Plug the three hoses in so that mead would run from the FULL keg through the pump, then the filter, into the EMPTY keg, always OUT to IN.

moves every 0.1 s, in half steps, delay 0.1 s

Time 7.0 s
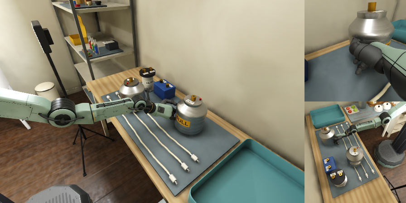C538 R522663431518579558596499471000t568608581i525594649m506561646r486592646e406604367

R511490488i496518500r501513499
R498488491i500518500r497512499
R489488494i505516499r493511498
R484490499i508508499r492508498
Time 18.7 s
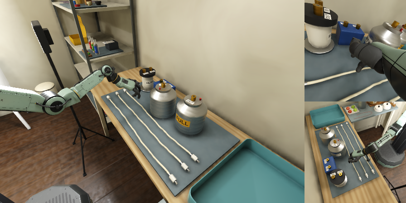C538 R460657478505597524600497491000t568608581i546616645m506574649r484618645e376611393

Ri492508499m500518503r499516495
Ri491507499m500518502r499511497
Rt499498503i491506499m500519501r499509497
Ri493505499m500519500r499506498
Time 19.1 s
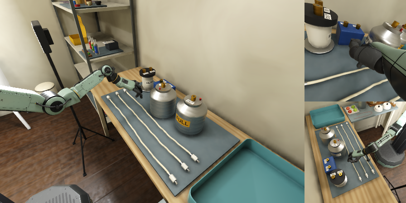C538 R460657478505597524600497491000t568608582i534631643m505600656r482639639e376611393

Rt499498504i496505499m500519499r500506498
Rt499499504i499505499m500519498r500505499
Rt498499503i500505499m500519497r500504499
Ri500505499m500519496r500504499
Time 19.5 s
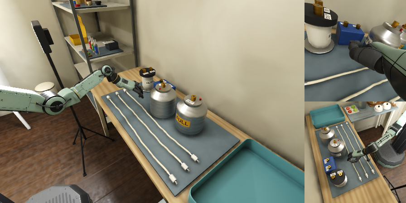C538 R460657478505597524600497491004t567606586i529637642m505622655r481646637e376611393

Ri500505498m500519494
Rt500500498i501506497m500518493
Ri501506497m500517492
Rt500500498m500516492
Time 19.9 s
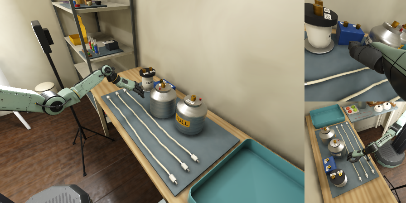C538 R460657478505597524600497491022t565605587i530644639m505649647r481650636e376611393

Rt500500498i500503498m500511493
Rt499500499i500502499
R500500488498494500500t499500499
R502502470494484499500t499500499m500501499
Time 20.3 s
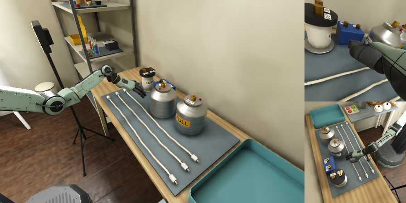C538 R460657478505597524600497491031t565605585i530649637m505662639r481650636e376612392

R503504454490474500500t499500499
R504502448488468500500
R504502448488466500500t503501501
R503504452488466500500
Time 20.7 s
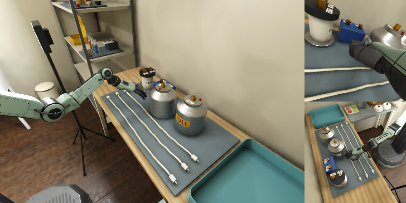C538 R460658467502599517599496512031t564605584i530649637m505663639r481650636e376619383

R503502454488466498500t503501501
R503502452488466498500
R503508454486468499500t501500499
R502514460486468499500
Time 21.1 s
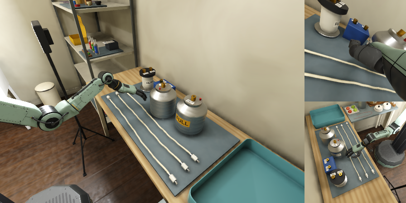C538 R461659456501600508592497538030t567606585i530649637m505663639r481650636e376624376

R501526474490472500500t500501500
R500540488494480501500t500500501
R501536496496490501500
R500518500498496500500
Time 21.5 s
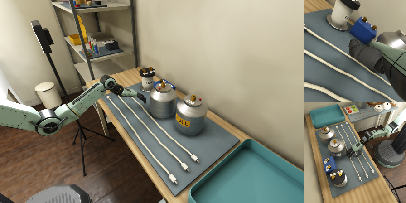C538 R461665451500600500584500555030t568607585i530649637m505663639r481650636e376625373

hold
hold
R500518500
R498538500
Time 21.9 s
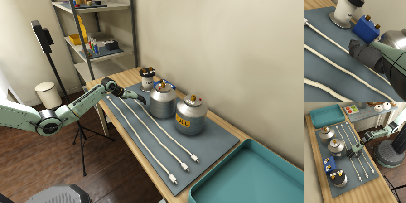C538 R461667451500600500583500555030t568607585i530649637m505663639r481650636e376625373

R493544496500502500500
R487536493
R474520485
R462512474
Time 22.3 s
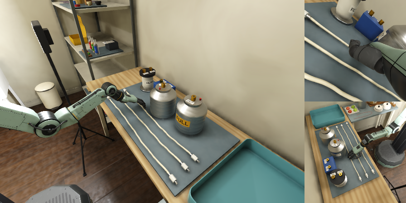C538 R459674450501600500584499555032t568607585i530652635m505663639r481650636e373628370

R457508471
R455506471
R455506471
R455504471
